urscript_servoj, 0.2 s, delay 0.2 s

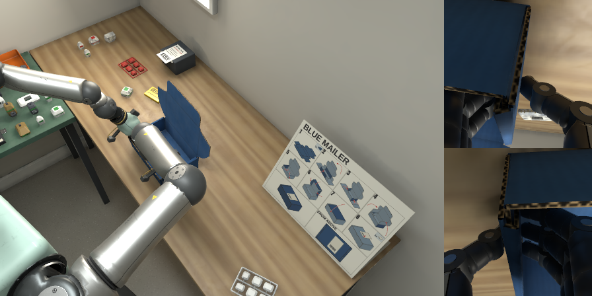R joints 97 7 -113 86 -68 -10 93, 595 -7 36, 30 -4 -95, 23 97 3, 3, tips 0 -12 143, 23 9 144, 0 9 145, -23 8 144. L joints 100 43 -120 97 -42 -10 37, 654 211 44, 43 -18 -89, 27 96 -6, 3, tips 0 9 140, 23 -12 143, 0 -12 144, -23 -13 145. Torso joints 689. Base. Camera 112 -603 1200, 47 37 -80, 62 -78 0
servoj([1.6893, 0.1144, -1.9657, 1.4995, -1.1810, -0.1698, 1.6224]) # right
rq_move(248) # right
set_thumb([0.000, -0.012, 0.143]) # right
set_index([0.023, 0.009, 0.144]) # right
set_middle([0.000, 0.009, 0.145]) # right
set_ring([-0.023, 0.008, 0.144]) # right
servoj([1.7460, 0.7537, -2.1018, 1.6949, -0.7290, -0.1692, 0.6393]) # left
rq_move(248) # left
set_thumb([0.000, 0.009, 0.140]) # left
set_index([0.023, -0.012, 0.143]) # left
set_middle([0.000, -0.012, 0.144]) # left
set_ring([-0.023, -0.013, 0.145]) # left
set_torso([0.689])
set_base([0.000, 0.000, 0.0000])

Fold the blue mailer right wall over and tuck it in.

servoj([1.6808, 0.1066, -1.9717, 1.4856, -1.1769, -0.1691, 1.6177]) # right
rq_move(255) # right
set_thumb([0.000, 0.014, 0.129]) # right
set_index([0.023, -0.006, 0.136]) # right
set_middle([0.000, 0.000, 0.142]) # right
set_ring([-0.023, -0.005, 0.138]) # right
servoj([1.6787, 0.9460, -2.1288, 1.8317, -0.3206, -0.3056, 0.3848]) # left
rq_move(255) # left
set_thumb([0.000, -0.004, 0.135]) # left
set_index([0.023, -0.005, 0.142]) # left
set_middle([0.000, -0.002, 0.141]) # left
set_ring([-0.023, 0.000, 0.141]) # left
set_torso([0.690])
set_base([0.000, 0.000, -0.0002])
